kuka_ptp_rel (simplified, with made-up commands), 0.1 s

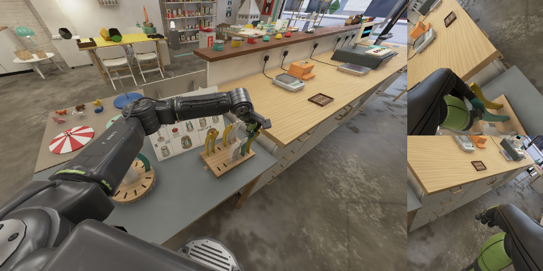R joints -5 102 45 129 93 -93 58, 351 -342 1196, 1 0 -100, 97 -25 1, 96, tips 15 -12 123, 21 106 124, 4 106 125, -13 107 122, -28 104 102. L joints 83 16 -82 84 63 -62 30, 556 -51 987, 2 1 -100, -76 65 -1, 0, tips 15 -38 124, 16 -54 126, 6 -43 66, -10 -41 58, -21 -39 53. Torso joints 439. Base. Head 17 46. Camera 100 22 1409, 66 21 -72, 30 -96 0

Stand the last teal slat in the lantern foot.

R: PTP_REL {A1 0.18, A2 0.44, A3 0.24, A4 -0.54, A5 0.51, A6 -0.12, A7 -0.24}
L: PTP_REL {A1 1.67, A2 -0.79, A3 -0.06, A4 0.60, A5 0.54, A6 -1.39, A7 1.90}
SET_torso({t1 -3.8})
